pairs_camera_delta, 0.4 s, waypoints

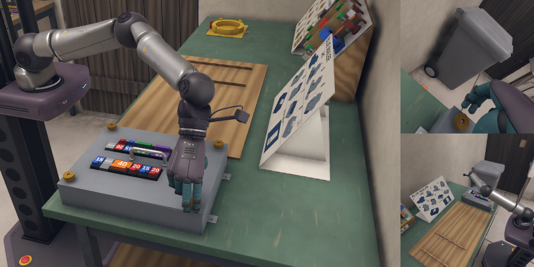R -12 142 820, -1 83 56, -16 55 -82, 41, tips 18 19 124, 24 76 125, 6 75 125, -10 42 59, -22 40 54. Base. Camera 672, 1 -83 -56

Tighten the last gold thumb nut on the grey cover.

position x=+5 y=-34 z=-1 rotation rx=+0.1 ry=-5.8 rz=-3.9 grip=-1 thumb thumb_x=-3 thumb_y=+0 thumb_z=+0 index index_x=+0 index_y=-1 index_z=+0 middle middle_x=+0 middle_y=+0 middle_z=+0 ring ring_x=+0 ring_y=-2 ring_z=+6 little little_x=+1 little_y=-2 little_z=+4 | base forward=+0 left=+0 turn_left=+0.0
